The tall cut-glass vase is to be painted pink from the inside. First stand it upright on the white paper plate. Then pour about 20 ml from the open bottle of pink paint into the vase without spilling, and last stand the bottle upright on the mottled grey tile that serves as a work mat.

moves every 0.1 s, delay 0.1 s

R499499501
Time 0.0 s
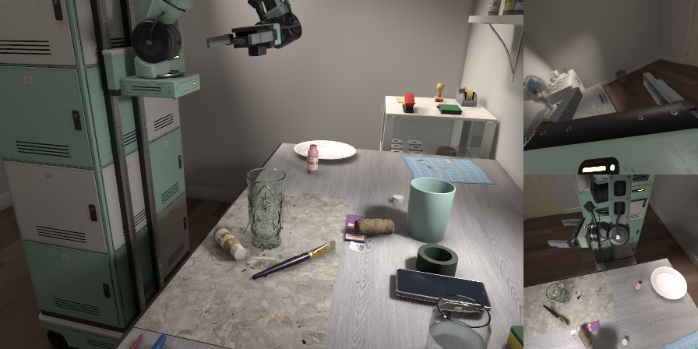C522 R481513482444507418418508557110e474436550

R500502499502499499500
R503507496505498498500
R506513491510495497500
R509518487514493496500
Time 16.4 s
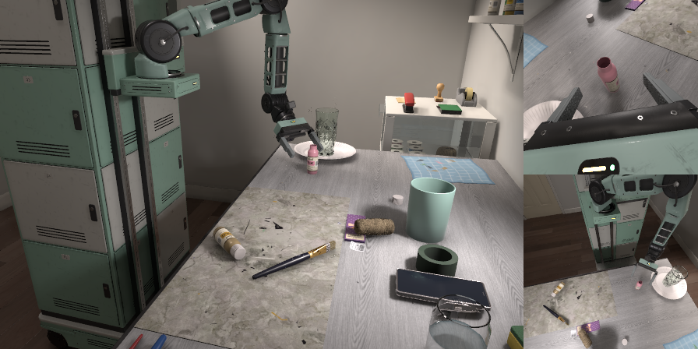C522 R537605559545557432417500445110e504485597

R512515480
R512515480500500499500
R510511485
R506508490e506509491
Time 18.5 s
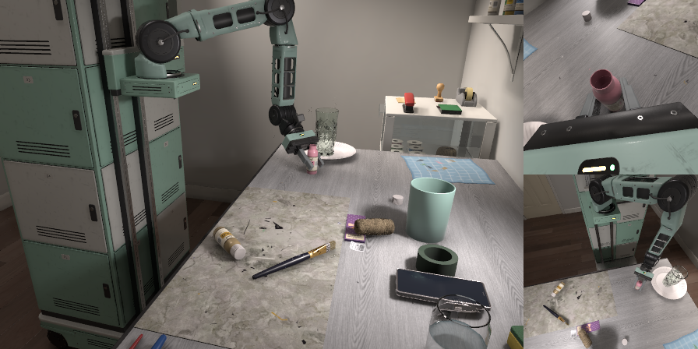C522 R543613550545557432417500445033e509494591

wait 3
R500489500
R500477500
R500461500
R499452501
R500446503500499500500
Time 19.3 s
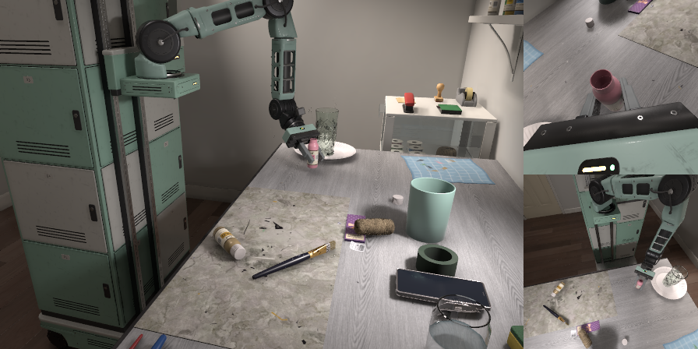C522 R544603550546557432417500445033e506482590

R503444508500497500500
R508446519499492500500
R513449530499488500500
R516454539499484500500
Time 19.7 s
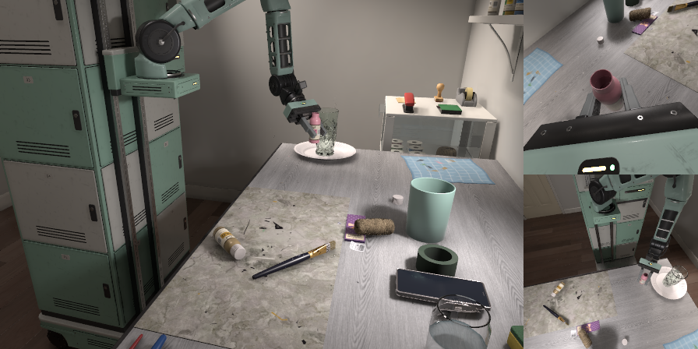C522 R545584553549557434419500441033e498467589

R518458543498481501500
R519466545495478503500
R519474543491476505500
R516486538487475506500
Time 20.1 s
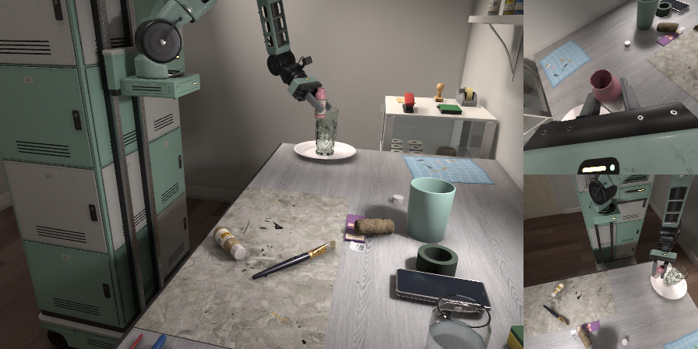C522 R553567571564556448440495421033e486454591

R513494533485475507500
R512499530484475508500
R512501530483476508500
R511502528483477508500
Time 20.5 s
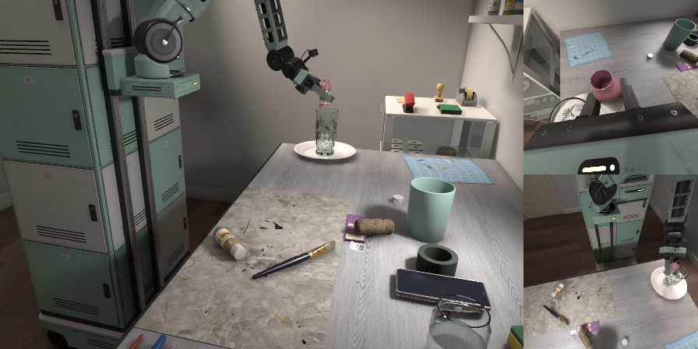C522 R558565582573554458466475409033e485454594

R510503526482477509500
R507503516481479509500
R505504507479480509500
R503504499478482509500
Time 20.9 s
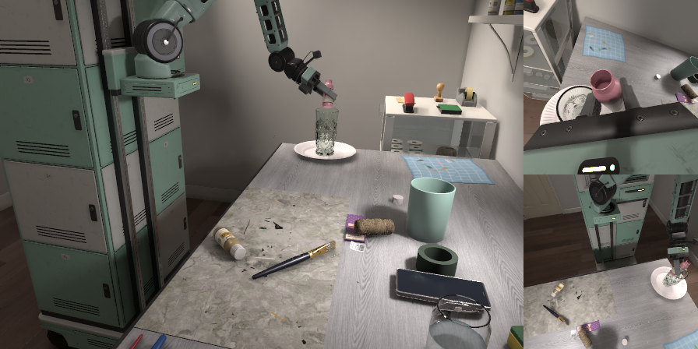C522 R562567592578554468501448414033e485457599

R502504495477483509500
R501505495477483510500
R501504494477484509500
R503502495476484509500
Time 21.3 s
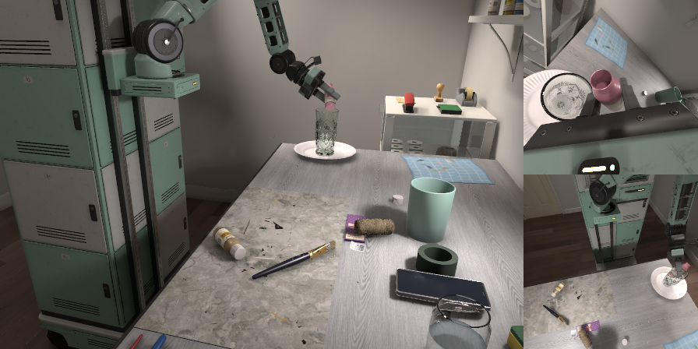C522 R563569590578555470527427438033e484458602

R503501497476484509500
R504501498477484509500
R503502499479485509500
R503501499482487507500
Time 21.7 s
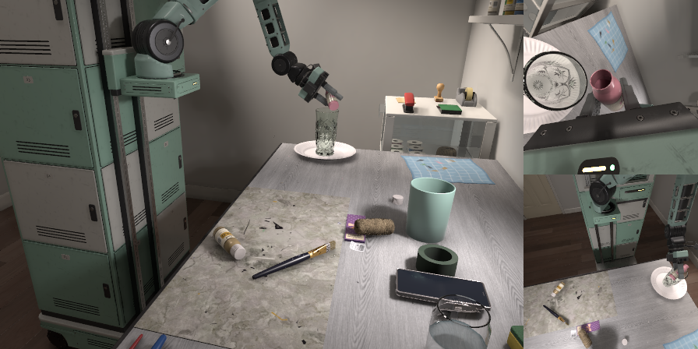C522 R565570589578554470547417471033e483460606

R502500500485490506500
R502500500490493504500
R501500500494496502500
R500499500
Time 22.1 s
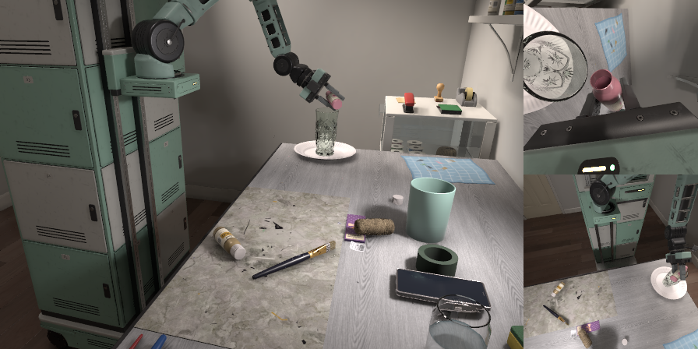C522 R566570589578555470555417491033e482462609

hold
hold
hold
hold
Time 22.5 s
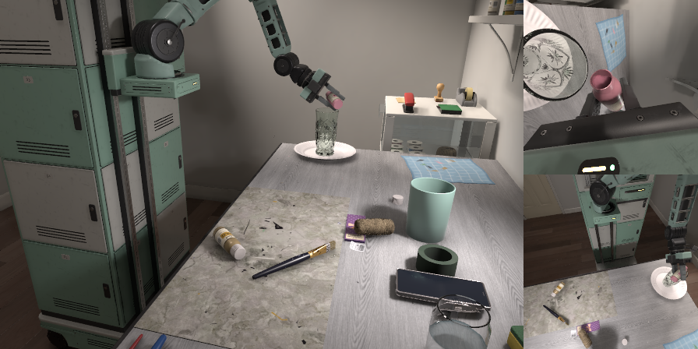C522 R566570589578555470556417494033e482462609

hold
hold
hold
hold
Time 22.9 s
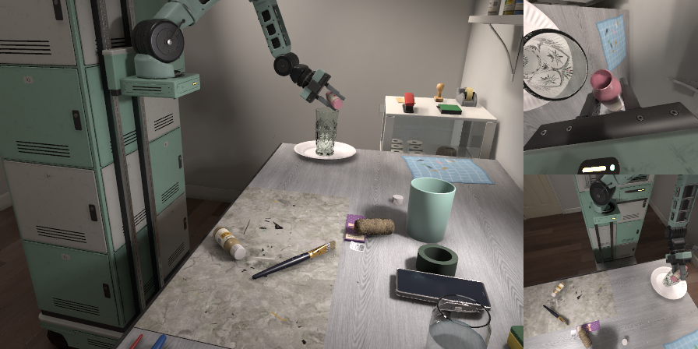C522 R566570589578555470556417494033e482462609

hold
hold
hold
hold
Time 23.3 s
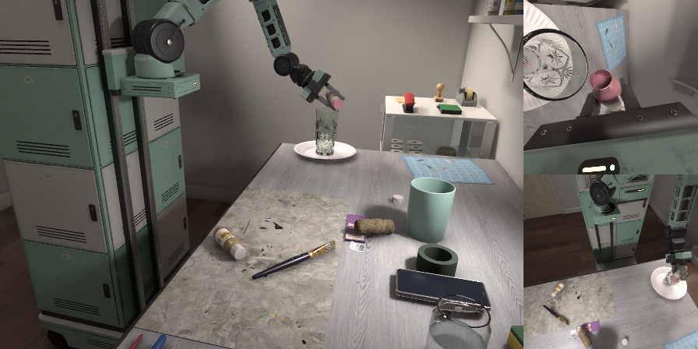C522 R566570589578555470556417494033e482462609

hold
hold
hold
hold
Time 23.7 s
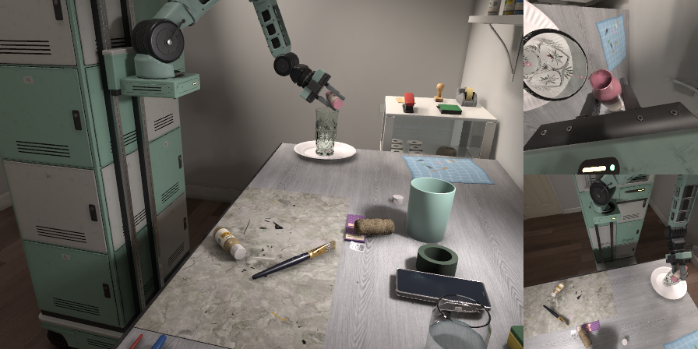C522 R566570589578555470556417494033e482462609

hold
hold
hold
hold
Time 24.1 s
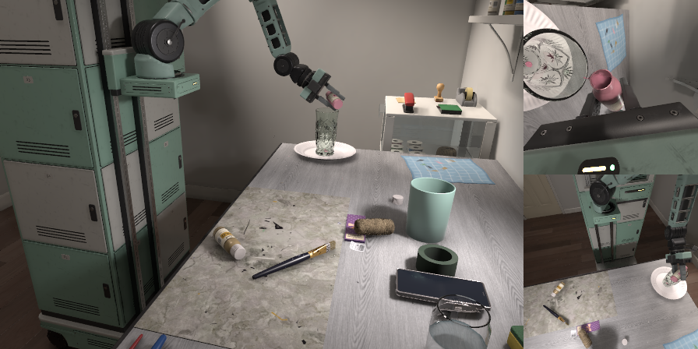C522 R566570589578555470556417494033e482462609

hold
hold
hold
hold
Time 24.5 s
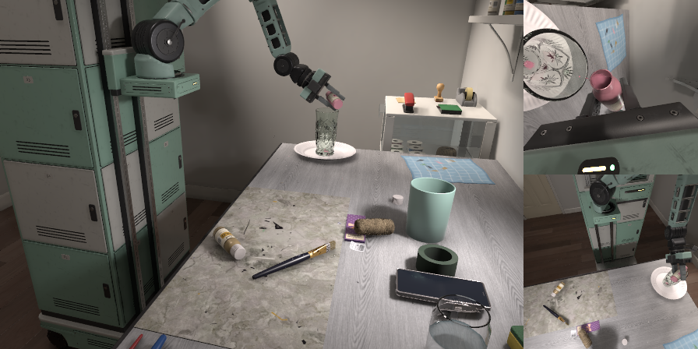C522 R566570589578555470556417494033e482462609

hold
hold
hold
hold
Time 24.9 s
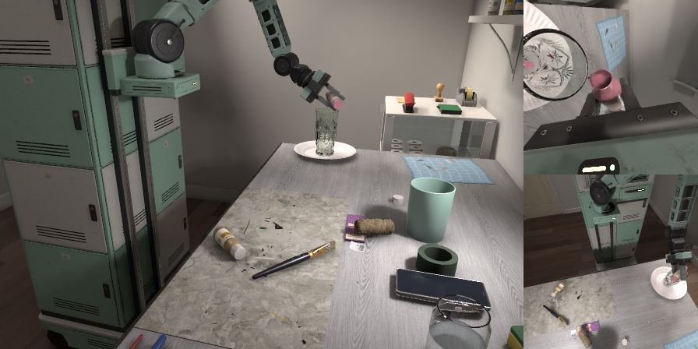C522 R566570589578555470556417494033e482462609

hold
hold
hold
hold
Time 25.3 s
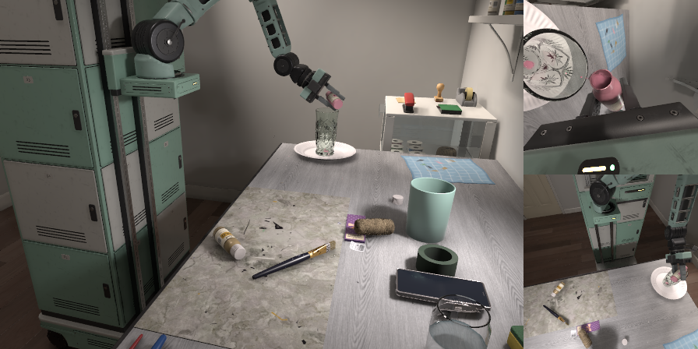C522 R566570589578555470556417494033e482462609

hold
hold
hold
hold
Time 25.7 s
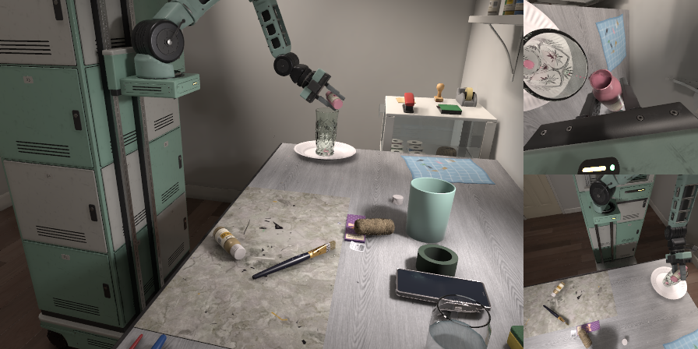C522 R566570589578555470556417494033e482462609

hold
hold
hold
hold
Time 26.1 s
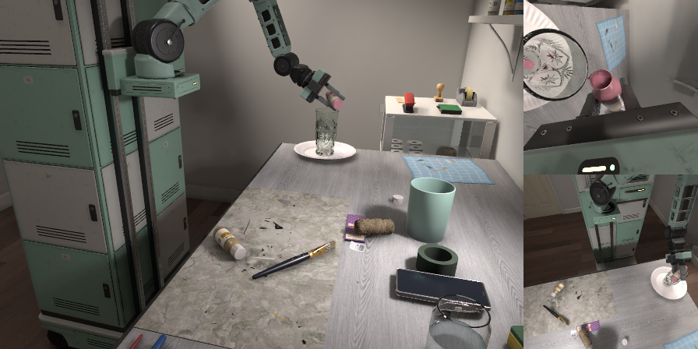C522 R566570589578555470556417494033e482462609

hold
hold
hold
hold
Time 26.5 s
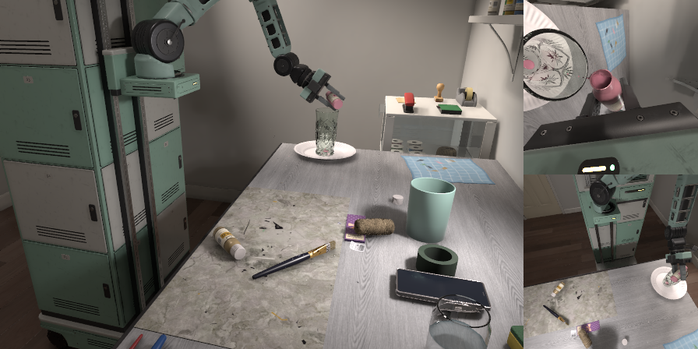C522 R566570589578555470556417494033e482462609

hold
hold
hold
hold
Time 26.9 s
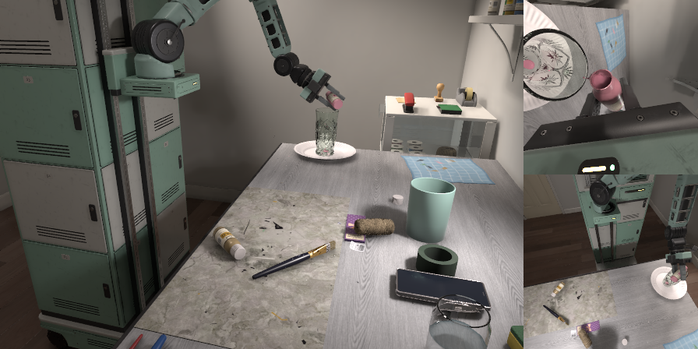C522 R566570589578555470556417494033e482462609

hold
hold
hold
hold
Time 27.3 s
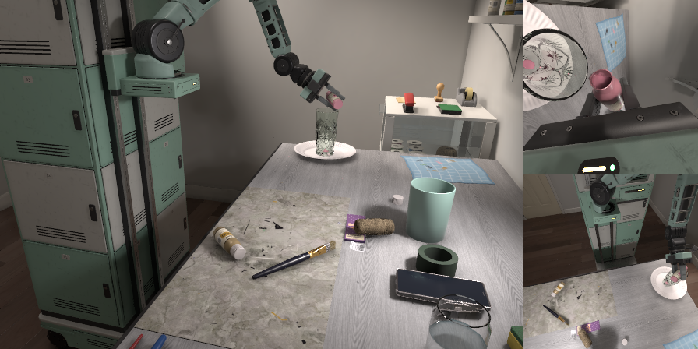C522 R566570589578555470556417494033e482462609

hold
hold
hold
hold
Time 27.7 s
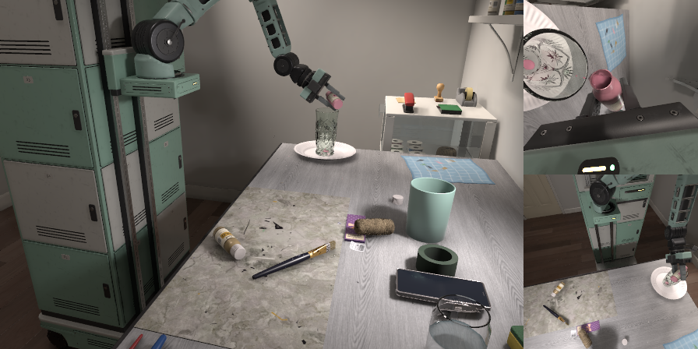C522 R566570589578555470556417494033e482462609

hold
hold
hold
hold
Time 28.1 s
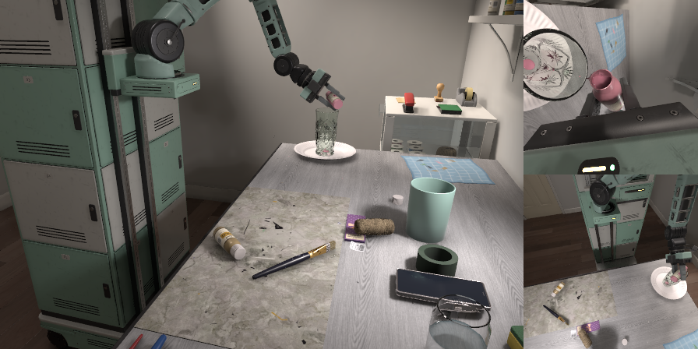C522 R566570589578555470556417494033e482462609

hold
R500500501497498501500
R500500501494495502500
R501500501490493504500
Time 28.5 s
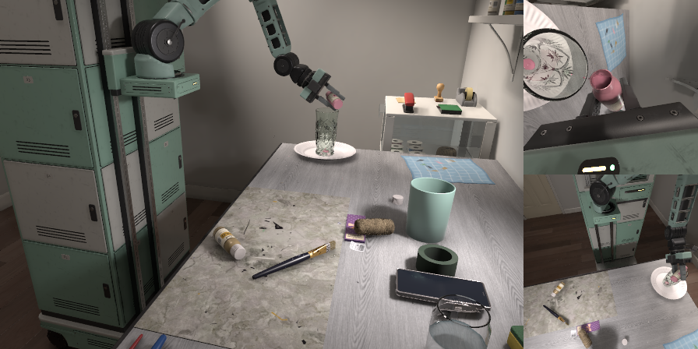C522 R566570589578555470556417495033e482462609

R501500501489493504500
R501500502492494503500
R500500501495496502500
hold
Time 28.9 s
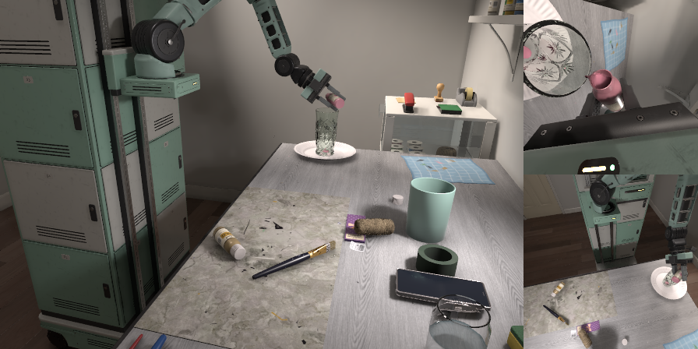C522 R567571590578554470559420511033e481463612

hold
hold
hold
hold
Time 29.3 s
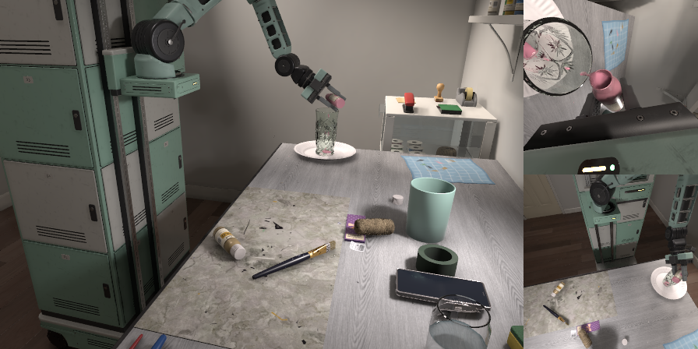C522 R567571590578555470560421513033e481464612

hold
hold
hold
hold
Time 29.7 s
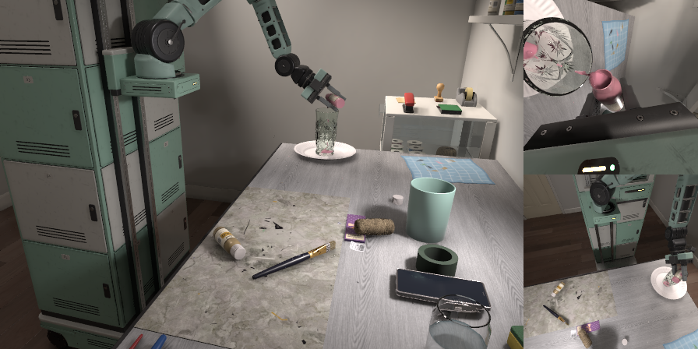C522 R567571590578555470560421513033e481464612

hold
hold
hold
hold
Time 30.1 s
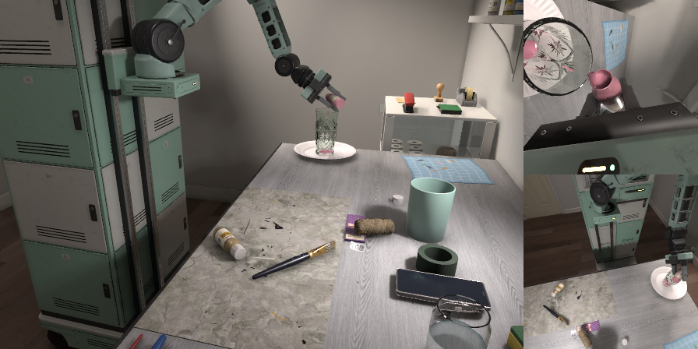C522 R567571590578555470560421513033e481464612

hold
hold
hold
hold
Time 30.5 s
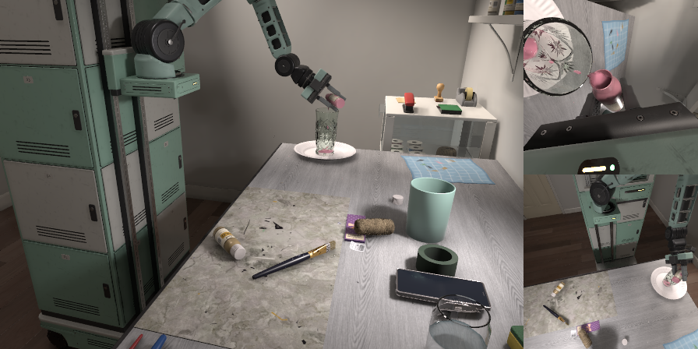C522 R567571590578555470560421513033e481464612

hold
hold
hold
hold
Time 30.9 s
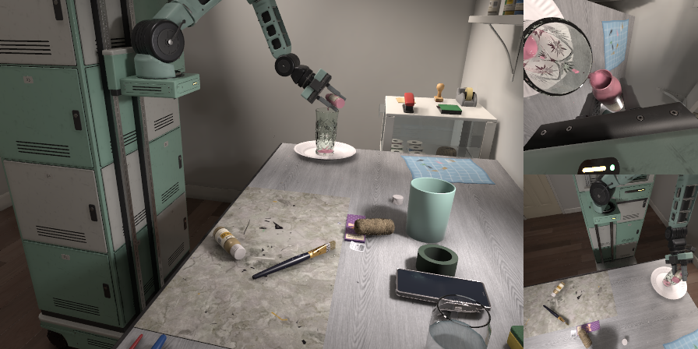C522 R567571590578555470560421513033e481464612

hold
hold
hold
hold
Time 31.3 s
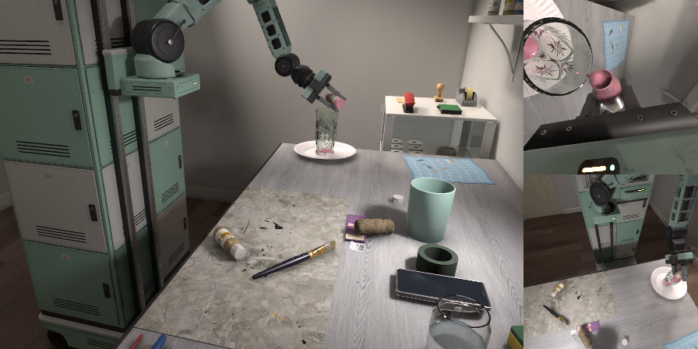C522 R567571590578555470560421513033e481464612

hold
hold
hold
hold
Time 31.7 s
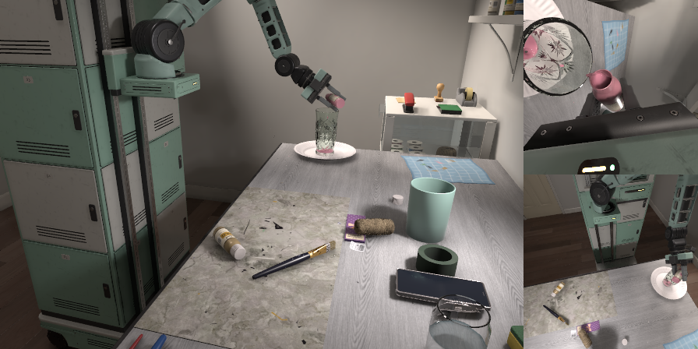C522 R567571590578555470560421513033e481464612

hold
hold
hold
hold
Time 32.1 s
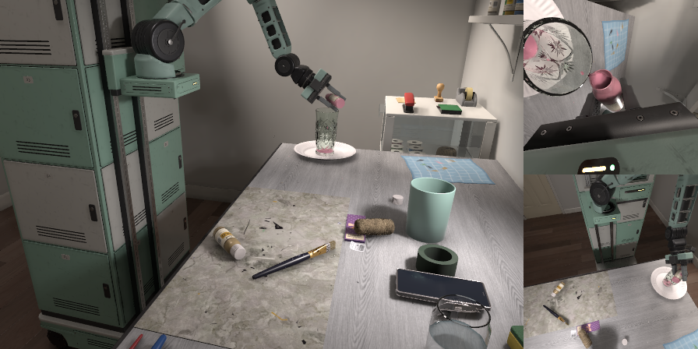C522 R567571590578555470560421513033e481464612

hold
hold
hold
hold
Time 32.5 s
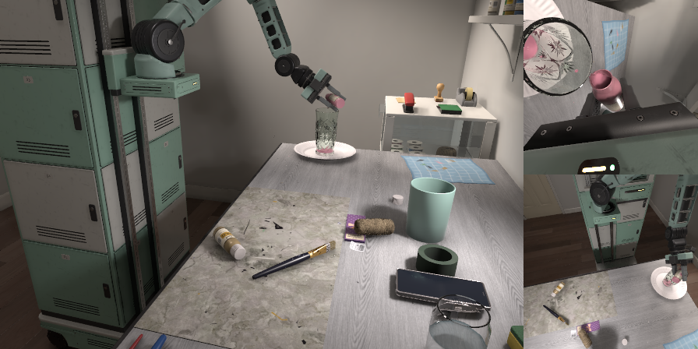C522 R567571590578555470560421513033e481464612

hold
hold
hold
hold
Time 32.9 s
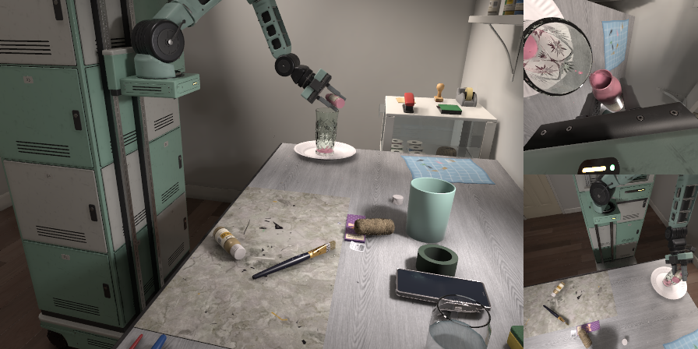C522 R567571590578555470560421513033e481464612

hold
hold
hold
hold
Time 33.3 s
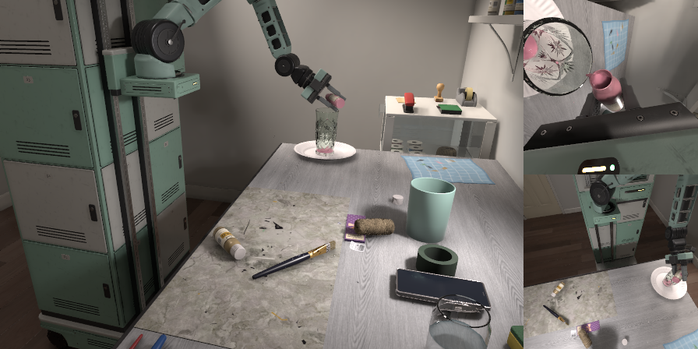C522 R567571590578555470560421513033e481464612

hold
hold
hold
hold
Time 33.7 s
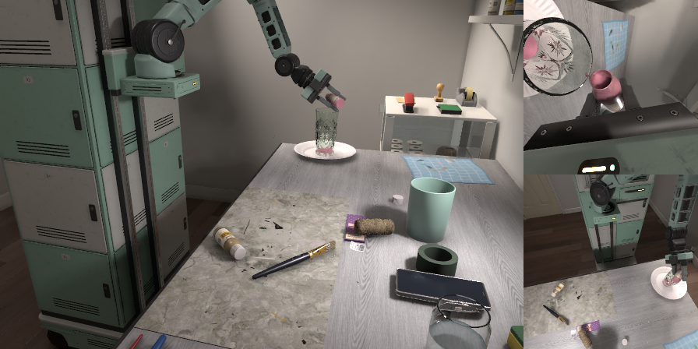C522 R567571590578555470560421513033e481464612

hold
hold
hold
hold
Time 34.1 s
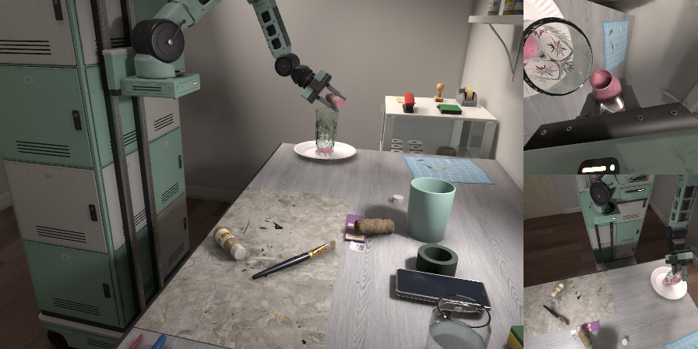C522 R567571590578555470560421513033e481464612

hold
hold
hold
hold
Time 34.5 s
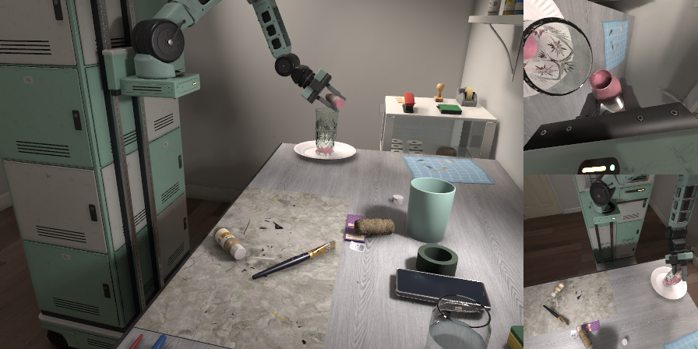C522 R567571590578555470560421513033e481464612

hold
hold
hold
hold
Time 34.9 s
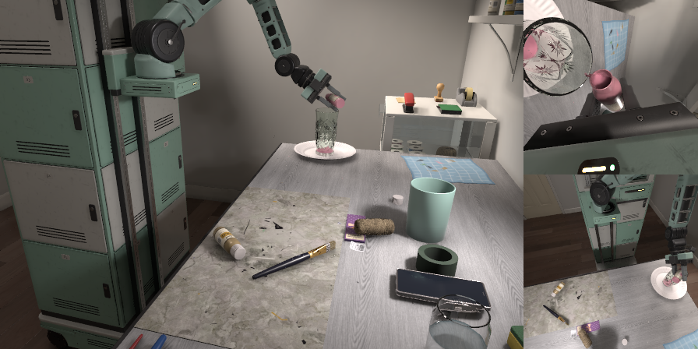C522 R567571590578555470560421513033e481464612

hold
hold
hold
hold
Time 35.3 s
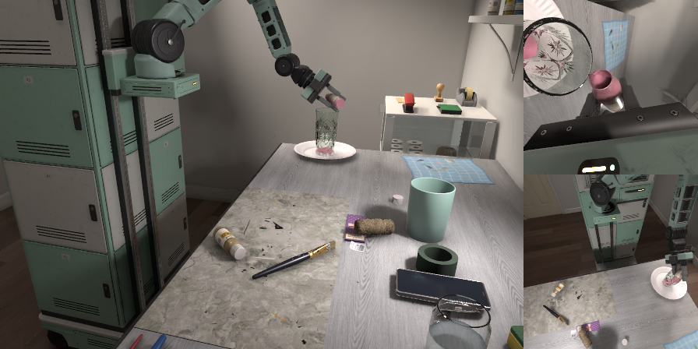C522 R567571590578555470560421513033e481464612

hold
hold
hold
hold
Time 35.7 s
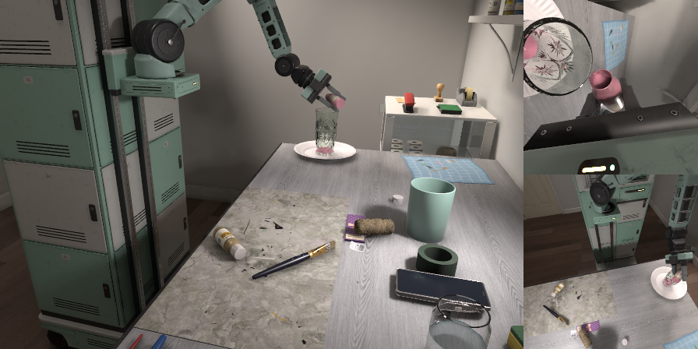C522 R567571590578555470560421513033e481464612

hold
hold
hold
hold
